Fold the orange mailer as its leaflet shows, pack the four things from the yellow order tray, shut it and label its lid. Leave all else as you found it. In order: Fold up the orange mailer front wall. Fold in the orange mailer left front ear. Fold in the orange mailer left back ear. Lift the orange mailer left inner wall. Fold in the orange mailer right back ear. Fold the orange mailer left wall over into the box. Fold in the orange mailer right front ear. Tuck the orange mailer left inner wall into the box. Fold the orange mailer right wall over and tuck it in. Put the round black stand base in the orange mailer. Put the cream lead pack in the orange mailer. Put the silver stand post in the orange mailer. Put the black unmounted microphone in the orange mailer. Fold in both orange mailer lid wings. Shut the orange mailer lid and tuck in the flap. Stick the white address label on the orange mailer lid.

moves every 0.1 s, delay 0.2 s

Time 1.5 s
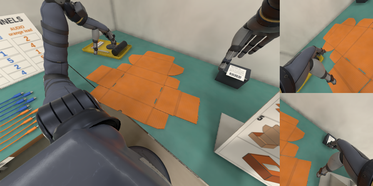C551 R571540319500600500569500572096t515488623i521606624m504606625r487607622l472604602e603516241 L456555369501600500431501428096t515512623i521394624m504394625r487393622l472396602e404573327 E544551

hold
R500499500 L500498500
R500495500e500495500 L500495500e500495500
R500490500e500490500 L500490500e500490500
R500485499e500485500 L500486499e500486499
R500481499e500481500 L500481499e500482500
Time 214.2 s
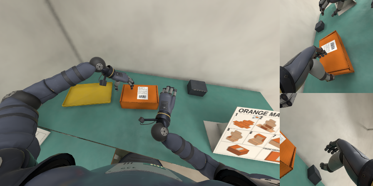C551 R539604329551549570492421561048t515516624i521578626m504578626r488579621l472581609e583626241 L469612350500600505403501476080t515500624i521406625m504405626r487405622l472404607e382571292 E505552

L453487487499490496500
L456488488499491497500
L473492493499494498500
L491498498
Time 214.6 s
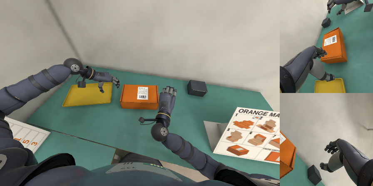C551 R539604329551549570492421561048t515516624i521578626m504578626r488579621l472581609e583626241 L448607344506600504408507461080t515500624i521406625m504405626r487405622l472404607e369563274 E505552

hold
hold
hold
hold
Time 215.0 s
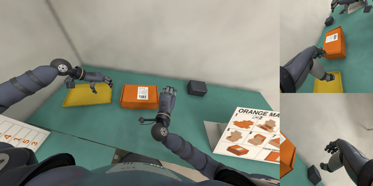C552 R539605329551550570492421561048t515516624i521578626m504578626r488579621l472581609e583626241 L444606343507600503410507457080t515500624i521406625m504405626r487405622l472404607e368562272 E505552

hold
hold
hold
hold
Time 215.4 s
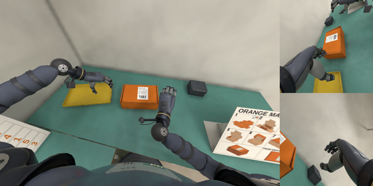C552 R539604329551549570492421561048t515516624i521578626m504578626r488579621l472581609e583626241 L444606343507600503410507457080t515500624i521406625m504405626r487405622l472404607e368562272 E505552

hold
hold
hold
hold
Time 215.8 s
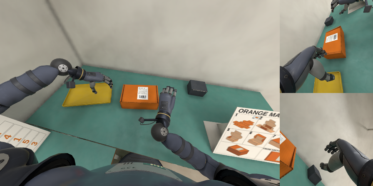C552 R539604329551549570492421561048t515516624i521578626m504578626r488579621l472581609e583626241 L444606343506600503410507458080t515500624i521406625m504405626r487405622l472404607e368562272 E505552

hold
hold
hold
hold
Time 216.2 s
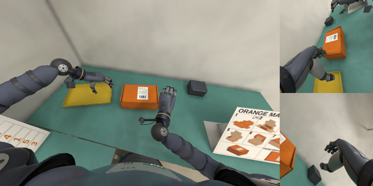C552 R539604329551549570492421561048t515516624i521578626m504578626r488579621l472581609e583626241 L444606343506600503410507458080t515500624i521406625m504405626r487405622l472404607e368562272 E505552

done
